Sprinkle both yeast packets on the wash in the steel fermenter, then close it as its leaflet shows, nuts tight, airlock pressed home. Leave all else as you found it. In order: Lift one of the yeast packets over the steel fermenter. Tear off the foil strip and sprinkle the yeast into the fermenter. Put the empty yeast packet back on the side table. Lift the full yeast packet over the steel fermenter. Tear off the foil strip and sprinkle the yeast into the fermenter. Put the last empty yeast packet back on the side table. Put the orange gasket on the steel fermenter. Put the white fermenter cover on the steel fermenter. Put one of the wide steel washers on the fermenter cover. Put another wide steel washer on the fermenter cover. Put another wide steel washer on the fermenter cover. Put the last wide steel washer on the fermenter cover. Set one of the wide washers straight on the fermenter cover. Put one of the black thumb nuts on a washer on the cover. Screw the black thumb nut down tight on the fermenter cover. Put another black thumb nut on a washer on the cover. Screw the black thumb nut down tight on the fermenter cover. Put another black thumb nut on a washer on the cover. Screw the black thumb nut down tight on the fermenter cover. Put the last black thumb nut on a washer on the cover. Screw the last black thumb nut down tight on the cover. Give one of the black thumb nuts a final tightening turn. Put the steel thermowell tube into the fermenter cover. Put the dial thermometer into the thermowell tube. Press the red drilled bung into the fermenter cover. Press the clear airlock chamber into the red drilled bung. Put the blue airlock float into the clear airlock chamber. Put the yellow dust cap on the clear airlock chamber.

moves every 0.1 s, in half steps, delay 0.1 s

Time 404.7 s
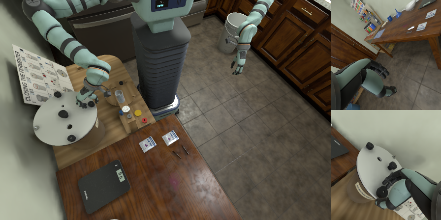C563 R426656333500600499408500460039t512512604i518564605m503563605e395587389 L612660399500600500487500599033t513483604i517439605m503438605e640580479

R502498504500482500500
R503496503500462500500t500502500
R503496503500438500500
R500498503501420499500
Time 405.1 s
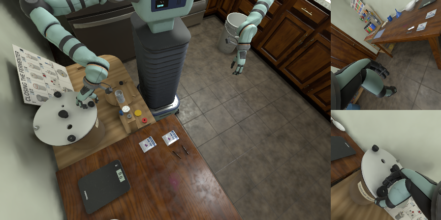C563 R427656333500600500418500442037t513514605i518564605m504564605e393586391 L612660399500600500487500599033t513483604i517439605m503438605e640580479

R500496503500412497500
R500496503499412499500
R501496501499412499500
R501496501501412499500
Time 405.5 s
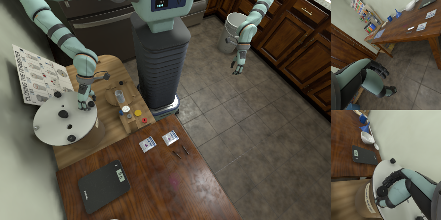C563 R427656333500600500470500404037t513515604i518564605m504564605e389575400 L612660399500600500487500599033t513483604i517439605m503438605e640580479

R500496503501418499500
R499498504501426499500
R497496503499436499500
R499496501499448499500
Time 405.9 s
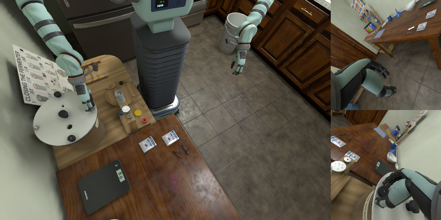C563 R427657333500600502529501404037t513515604i518564605m504564605e388568404 L612660399500600500487500599033t513483604i517439605m503438605e640580479

R499496501500454500500
R500496500500456500500
R501498501500450500500
R502498504500436500500
